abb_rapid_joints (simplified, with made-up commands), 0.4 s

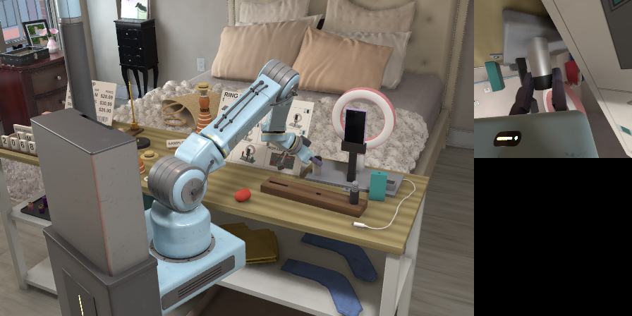R joints 1 61 30 94 -132 67 115, 718 93 66, 68 -40 -62, 50 86 0, 29. Torso joints 481. Base. Camera -589 -909 827, 62 66 -42, 72 -69 -2
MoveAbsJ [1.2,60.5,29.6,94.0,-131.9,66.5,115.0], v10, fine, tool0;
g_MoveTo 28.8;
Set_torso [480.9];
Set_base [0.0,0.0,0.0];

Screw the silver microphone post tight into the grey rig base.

MoveAbsJ [5.6,58.8,30.7,100.2,-143.6,57.0,118.8], v80, fine, tool0;
g_MoveTo 37.3;
